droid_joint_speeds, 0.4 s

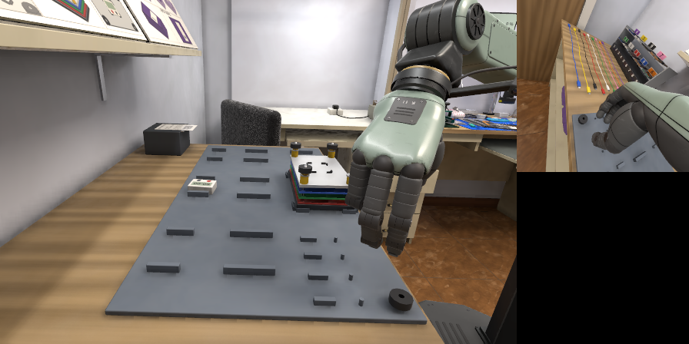R joints -39 6 94 12 -65 -21, 452 378 90, 0 -1 -100, 52 85 -1, 30, tips 19 32 149, 31 80 150, 8 80 150, -13 49 80. Torso joints 788. Base. Camera 569 716 281, 14 -92 -36, -99 -16 3

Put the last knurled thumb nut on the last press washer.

[-0.12, 0.10, -0.25, 0.09, 0.13, -0.15, 0.74, 0.000, 0.000, 0.000, 0.000, 0.000, 0.000, 0.000, 0.000, 0.000, 0.000, 0.000, 0.000, 0.000, 0.000, 0.000, 0.000]
